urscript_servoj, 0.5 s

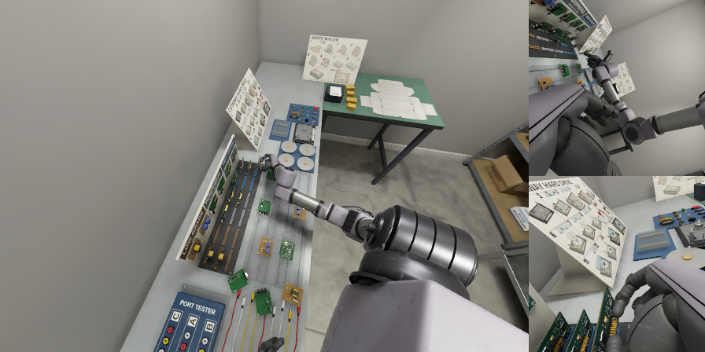R joints -8 27 88 -19 -36 123, 511 -506 69, 75 19 -64, 21 -98 -4, 11, tips 15 28 109, 22 62 110, 5 45 63, -12 43 56, -28 39 51. L joints -52 23 141 109 -74 12, 65 53 235, -60 -77 22, -75 64 19, 96, tips 15 12 123, 26 -105 124, 5 -106 125, -16 -106 122, -40 -102 103. Torso joints 563. Base. Head -57 57. Camera 198 -59 805, 29 -46 -84, -84 -54 0
servoj([-0.1397, 0.4755, 1.5372, -0.3332, -0.6272, 2.1543]) # right
rq_move(227) # right
set_thumb([0.015, 0.028, 0.109]) # right
set_index([0.022, 0.062, 0.110]) # right
set_middle([0.005, 0.045, 0.063]) # right
set_ring([-0.012, 0.043, 0.056]) # right
set_little([-0.028, 0.039, 0.051]) # right
servoj([-0.8998, 0.4046, 2.4524, 1.8988, -1.2986, 0.2106]) # left
rq_move(0) # left
set_thumb([0.015, 0.012, 0.123]) # left
set_index([0.026, -0.105, 0.124]) # left
set_middle([0.005, -0.106, 0.125]) # left
set_ring([-0.016, -0.106, 0.122]) # left
set_little([-0.040, -0.102, 0.103]) # left
set_torso([0.563])
set_base([0.000, 0.000, 0.0000])
set_head([-0.9993, 0.9986])

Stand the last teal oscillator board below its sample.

servoj([-0.0640, 0.4105, 1.3945, -0.3563, -0.5592, 2.1421]) # right
rq_move(255) # right
set_thumb([0.016, 0.039, 0.104]) # right
set_index([0.021, 0.051, 0.105]) # right
set_little([-0.027, 0.039, 0.051]) # right
servoj([-0.8993, 0.4062, 2.4524, 1.8997, -1.2974, 0.2105]) # left
